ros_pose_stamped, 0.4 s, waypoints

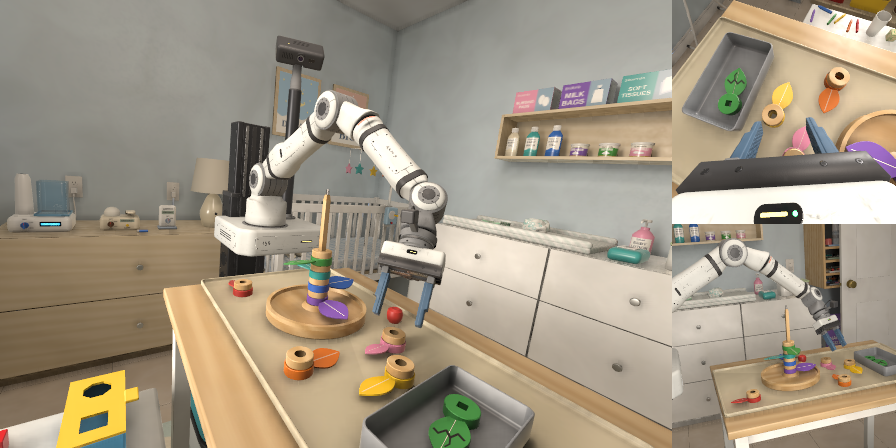R 775 -65 98, 26 -51 -82, -88 -47 1, 62. Base. Camera 1093 -462 320, -78 60 -16, 59 80 10
pose: {position: {x: 0.7754, y: -0.0649, z: 0.0984}, orientation: {x: 0.818, y: -0.491, z: 0.255, w: 0.159}}
gripper: {position: 0.0620}
base: {forward: 0.0000, left: 0.0000, turn_left: 0.000}

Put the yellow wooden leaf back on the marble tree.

pose: {position: {x: 0.8139, y: -0.0853, z: 0.0715}, orientation: {x: 0.820, y: -0.486, z: 0.258, w: 0.155}}
base: {forward: 0.0001, left: 0.0000, turn_left: 0.000}
